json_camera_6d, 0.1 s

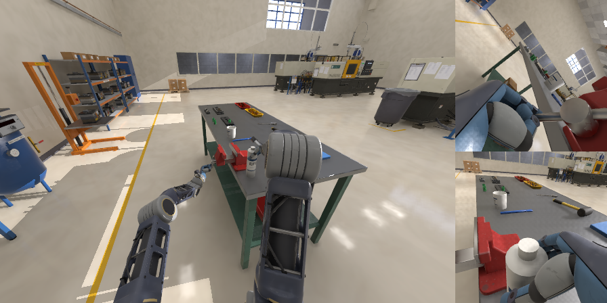R 136 17 833, -58 48 66, 49 -44 75, 69, tips 13 -2 105, 18 80 105, 3 80 105, -10 81 102. L -96 89 999, 84 -44 32, 47 32 -82, 0, tips 18 -37 68, 15 -42 105, 5 -37 62, -9 -34 55. Camera 574, 0 -87 -50
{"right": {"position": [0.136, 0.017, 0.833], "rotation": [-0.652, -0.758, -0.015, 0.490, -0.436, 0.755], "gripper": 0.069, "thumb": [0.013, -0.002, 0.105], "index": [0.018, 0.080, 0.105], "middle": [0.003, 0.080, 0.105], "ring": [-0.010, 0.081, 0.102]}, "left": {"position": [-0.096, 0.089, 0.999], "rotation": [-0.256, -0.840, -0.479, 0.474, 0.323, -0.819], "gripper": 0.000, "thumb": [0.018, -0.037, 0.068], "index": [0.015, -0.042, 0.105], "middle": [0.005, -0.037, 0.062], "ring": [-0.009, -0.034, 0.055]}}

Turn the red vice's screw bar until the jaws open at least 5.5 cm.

{"right": {"position": [0.136, 0.017, 0.833], "rotation": [-0.652, -0.758, -0.015, 0.490, -0.436, 0.755], "gripper": 0.062, "thumb": [0.013, 0.002, 0.105], "index": [0.018, 0.075, 0.105], "middle": [0.003, 0.075, 0.105], "ring": [-0.010, 0.077, 0.102]}, "left": {"position": [-0.087, 0.115, 0.975], "rotation": [-0.256, -0.840, -0.478, 0.474, 0.322, -0.820], "gripper": 0.000, "thumb": [0.018, -0.038, 0.068], "index": [0.015, -0.037, 0.104], "middle": [0.005, -0.036, 0.063], "ring": [-0.008, -0.033, 0.056]}}
